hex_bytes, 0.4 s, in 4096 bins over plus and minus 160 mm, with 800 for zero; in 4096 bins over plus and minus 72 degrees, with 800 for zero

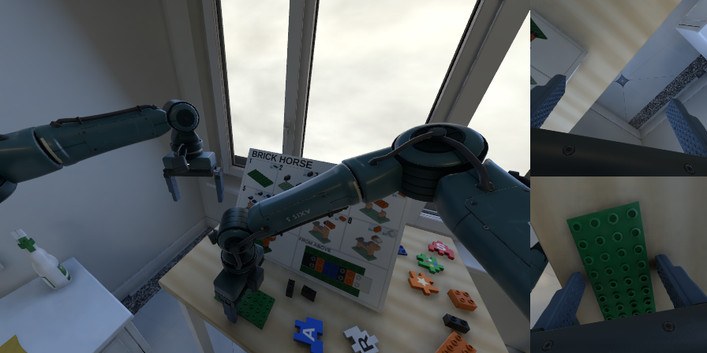R -48 435 226, 0 100 0, 47 0 88, 78. L -180 274 393, 0 100 0, -100 0 4, 110. Base. Camera 448, 0 48 88, 100 0 0

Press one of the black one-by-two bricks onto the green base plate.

7FF7FE6507F6806801499800800800800800800000800800800
